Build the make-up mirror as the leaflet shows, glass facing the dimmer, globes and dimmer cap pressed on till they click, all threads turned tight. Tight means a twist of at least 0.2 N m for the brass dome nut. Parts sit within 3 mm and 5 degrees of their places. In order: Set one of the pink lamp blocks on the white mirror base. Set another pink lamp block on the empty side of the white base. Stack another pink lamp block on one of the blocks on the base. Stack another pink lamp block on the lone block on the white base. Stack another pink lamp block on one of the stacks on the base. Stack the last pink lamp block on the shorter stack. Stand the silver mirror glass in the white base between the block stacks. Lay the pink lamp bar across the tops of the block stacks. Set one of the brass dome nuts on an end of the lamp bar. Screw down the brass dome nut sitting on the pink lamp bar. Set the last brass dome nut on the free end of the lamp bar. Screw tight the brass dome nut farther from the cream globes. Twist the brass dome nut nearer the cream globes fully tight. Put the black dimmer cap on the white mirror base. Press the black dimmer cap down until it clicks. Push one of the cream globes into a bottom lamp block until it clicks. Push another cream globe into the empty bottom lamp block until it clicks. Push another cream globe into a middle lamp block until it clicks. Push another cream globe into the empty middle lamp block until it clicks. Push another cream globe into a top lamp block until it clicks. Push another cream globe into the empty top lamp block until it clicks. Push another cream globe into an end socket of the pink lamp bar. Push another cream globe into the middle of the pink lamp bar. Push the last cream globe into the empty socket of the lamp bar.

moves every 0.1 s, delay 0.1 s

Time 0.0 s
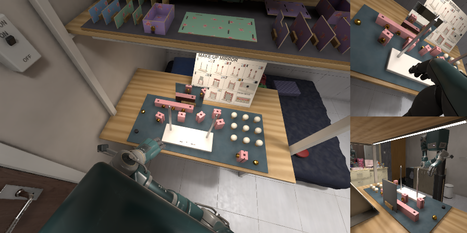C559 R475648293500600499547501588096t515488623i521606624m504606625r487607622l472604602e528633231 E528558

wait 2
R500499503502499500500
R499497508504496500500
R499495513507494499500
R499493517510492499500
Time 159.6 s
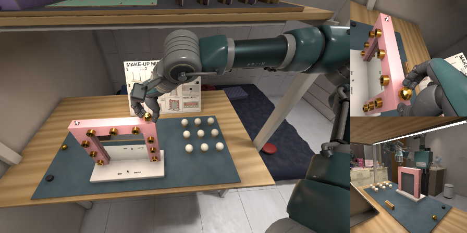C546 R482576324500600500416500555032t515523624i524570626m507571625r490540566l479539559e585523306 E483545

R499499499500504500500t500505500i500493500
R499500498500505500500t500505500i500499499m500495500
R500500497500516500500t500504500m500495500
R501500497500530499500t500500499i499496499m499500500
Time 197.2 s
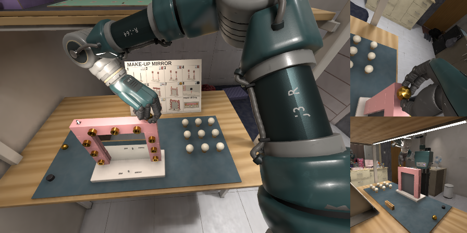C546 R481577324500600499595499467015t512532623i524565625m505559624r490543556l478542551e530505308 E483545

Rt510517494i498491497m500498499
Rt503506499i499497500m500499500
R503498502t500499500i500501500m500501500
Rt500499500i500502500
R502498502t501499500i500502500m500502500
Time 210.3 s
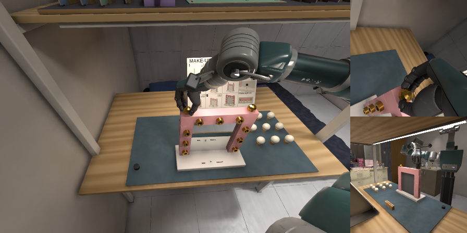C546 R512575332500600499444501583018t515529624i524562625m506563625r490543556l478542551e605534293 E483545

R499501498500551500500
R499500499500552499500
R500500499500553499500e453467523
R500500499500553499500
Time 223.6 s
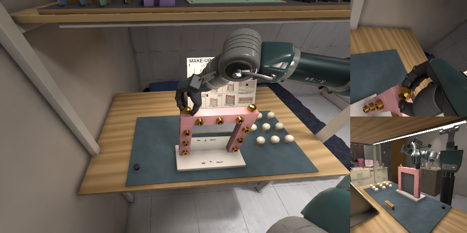C546 R513576332500600499436500577021t515530624i524567625m506566626r490540566l478539560e608534289 E483545

R499499497500546500500i498488497m500489496
R498499497500551499500t503520493i498486496m499488495r500500497l501501497
R498499498500552499500t503517494i498488496m499490496r500500497e456461522
R498499499500552499500t503520493i498486496m499489496l500500498
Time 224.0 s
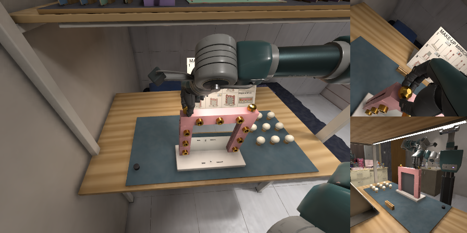C546 R512576331500600499497501600018t514532624i524566625m506564625r491540562l479540556e598523295 E483545

R498499499501552499500t504523491i497486495m500490496r499500497l500500498e450468518
R498499500500552499500t504525490i497485495l500500498
R499499500500552500500r500501497l500501498
R499499501500552500500l500501498e460489512
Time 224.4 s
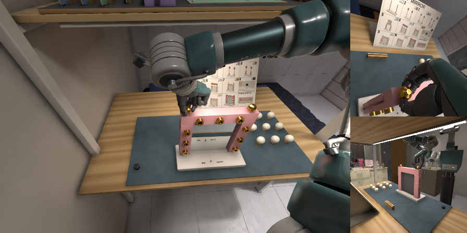C546 R512576331500600499572501569017t514531624i524565625m505562624r490540559l479540553e574509304 E483545

R500499501500550500500
R501499501500543499500m500492497r499501498l500501498
R502499501500534500500
R502499501500520500500
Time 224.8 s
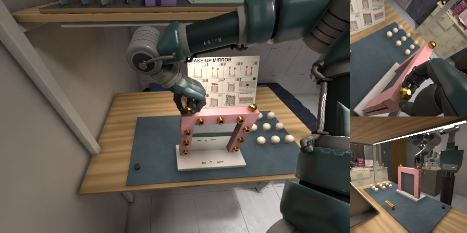C546 R513576332500600499599500514017t513530624i524564625m505562624r490542556l478542551e563507308 E483545

R502499500500508500500i498487496r500502499
R501499500
Rt507527489
Rt506521493i498491497m501494497
Rt502507498i499497499m500498499r500499500
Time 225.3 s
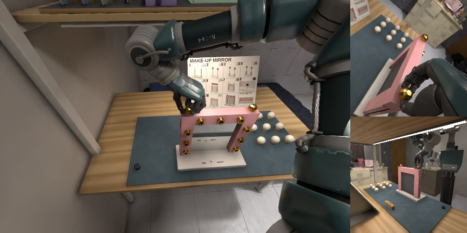C546 R513576332500600500600500507017t512530624i524563625m505562625r490543556l478542551e563507308 E483545

R502498500500498500500t500499500i500501500m500501500
R501492500500488500500t500499500i500502500e502488491
R500487499500475500500t501500500i500503500m500502500e507482484
R499489497500461500500t501501499i500503500m500503500e518489484
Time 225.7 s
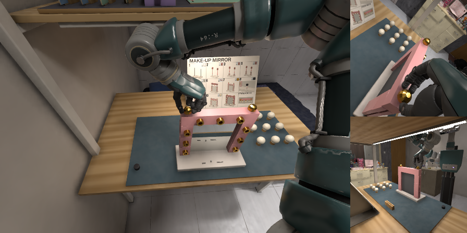C546 R513574332500600500598500518023t512525624i524564625m505563625r490542556l478542551e563506306 E483545

R499496497500452500500t501497499i500505500m500506500r500500501l500499501e530502488
R499499498500448500500t501496500m501506500r500499504e539510489
R499500498500448500500t502497501m501505501l501498505
R500500497500448500500r500498507l501499504
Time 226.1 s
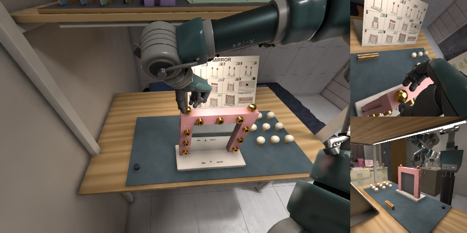C546 R513572332500600499564500577030t513524624i524569625m505569625r490542558l478541552e573504301 E483545

R500500497500447500500r500499505l501498504
R500499498500447500500t501500500r500500504l501498503
R501500499500448500500r500500502l501499503
R500502499500449500500r500500502l500500502
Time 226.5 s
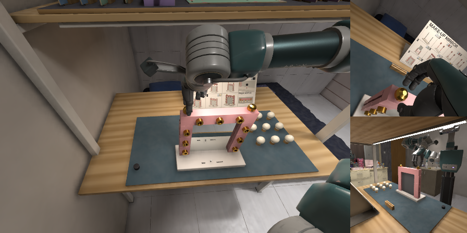C546 R513572331500600499484501599032t515523624i524570625m506570626r490541564l479538558e599522294 E483545

R500504500500450500500r500500502
R499507500500457500500l500501501e522529487
R499509501500465501500e513520491
R499506500500479501500
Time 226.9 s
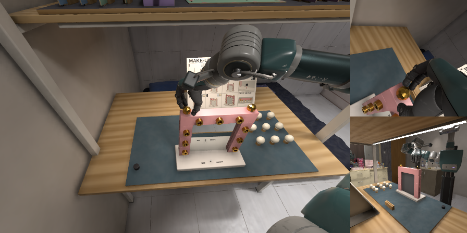C546 R512575332500600500429500570032t515523624i524570625m506570626r490540566l479539559e608534289 E483545

hold
R499500498
hold
hold
hold
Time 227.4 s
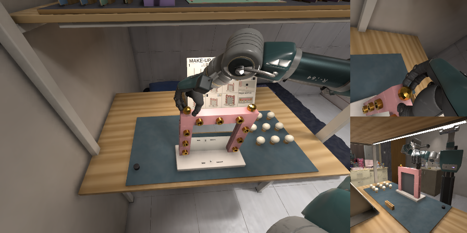C546 R513576332499600500424499565032t515523624i524570625m506570626r490541566l479539559e609535288 E483545

R499499499499502499500t500505500i500496500m500495500
R499499499499504499500i500491500
R499499498500504500500i500494500m500494500
R499499498500504500500t500504500i500502500m500494500
R500500497500514500500t500504500
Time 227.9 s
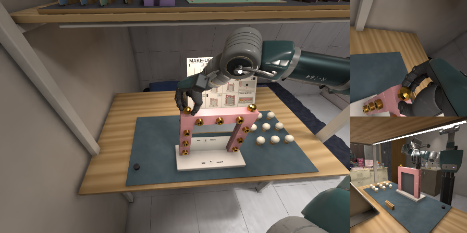C546 R513576332500600499427500568023t515528624i524566626m506565626r490541566l479539559e608534289 E483545

R500500497500526500500t500504500m500500499
R499500497500538499500t500504499i499495499m500496498
R498500497500546499500t502513495i499489498m500491496r500500498l500500498e475469515
R497499498501550499500t503523491i498485496m500486494r500500497
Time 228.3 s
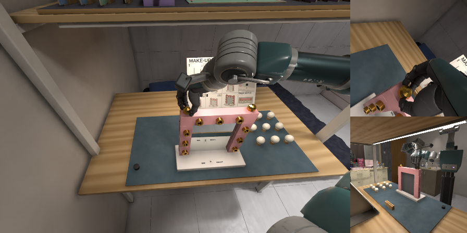C546 R513576331500600499454501589020t515531624i524569625m506565626r490541566l479539559e605530291 E483545

R498499498501551499500t504525490i498486496m499485494l501500497e457461520
R498499498501552500500i498486496m499486494r500500497
R498499499500552500500t504525490r500500497l501501498e450469518
R498499500500552499500m500488495l500500498
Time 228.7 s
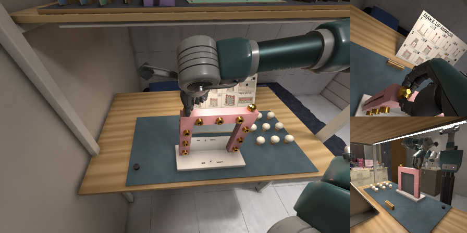C546 R513576331500600499534501594016t514532624i524565625m506561625r490540562l479539556e583512301 E483545

R498499500500552499500r500500497l500500498
R498499501500552499500e459489512
R499499502500550500500t504525490i498488496r500500497l500501498
R500499501500544500500t505524491i498489497m500489495l500501498
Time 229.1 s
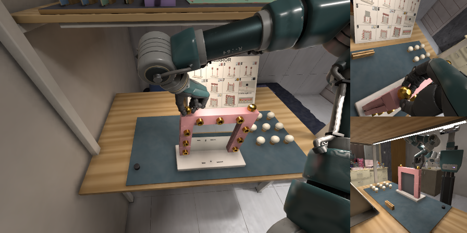C546 R512576332500600499589500546016t513532624i524564625m506561625r490540559l479540554e566506306 E483545

R501499501500534500500
R501499501500520500500t505523491i499490497r499501498l500501498
R501499500i499491497m499490495
Rt506522492m499490496l500501499
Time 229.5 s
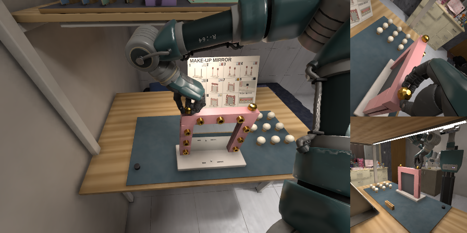C546 R513576332500600500600500507016t513531624i524564625m507561625r490541557l478541551e562507308 E483545

Rt506522492i498492497m499491496r500502499
Rt506523492
Rt505518494i499494498m500493497r500501500
Rt501506498i500498499m500498499r500499500
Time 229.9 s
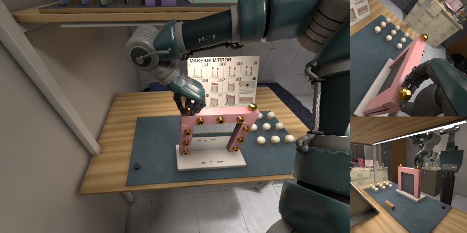C546 R513576332500600500600500507017t513531624i523564625m506561625r490542556l478542551e562507308 E483545

R501497501499499500500t500499500i501500500m500501500
R501492501499488500500t500499500i500501500m500502500r500499500e504493494
R499487500500474500500t501500500i500503501m500502500e507484485
R498489498500461500500t501501499i500504500m500502499e517487483
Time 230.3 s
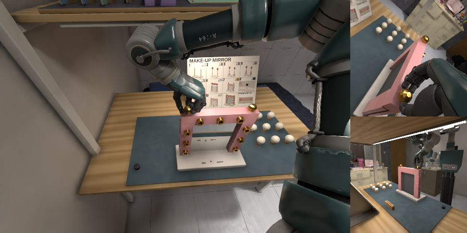C546 R513574332500600499598500519023t512525625i524564625m506563625r490541556l478542551e564504304 E483545

R499495496500452500500t501497499i500506500m500507500r500500502l500499501e529499487
R500499497499448500500t501496500e540509489
R500500498499448500500t502497501i500502501r500499506l501498505
R500500498500448501500i500501501r500499504l501499504
